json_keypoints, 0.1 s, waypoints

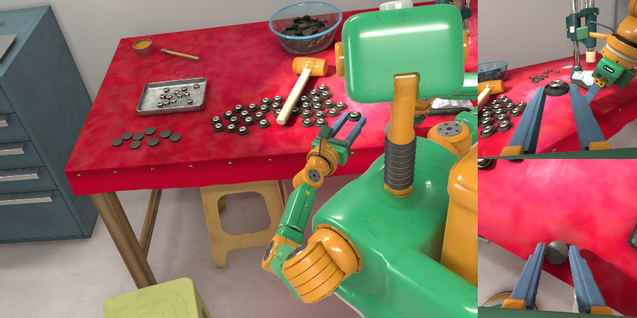R 346 -407 29, 46 -18 -87, -36 -93 0, 33. L 375 -278 127, 25 -97 -1, -97 -25 -1, 33. Camera -294 502 960, 63 -41 -66, -65 -74 -16
{"right": {"points": [291.1, -385.5, 133.3, 355.7, -382.1, 28.8, 336.6, -431.5, 28.9]}, "left": {"points": [344.2, -161.5, 128.7, 348.9, -284.3, 126.8, 400.2, -270.9, 127.3]}}

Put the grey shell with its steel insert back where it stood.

{"right": {"points": [291.2, -384.9, 127.6, 354.3, -385.3, 23.0, 338.1, -427.4, 23.1]}, "left": {"points": [344.9, -161.8, 128.7, 352.6, -283.8, 126.9, 397.2, -272.2, 127.1]}}
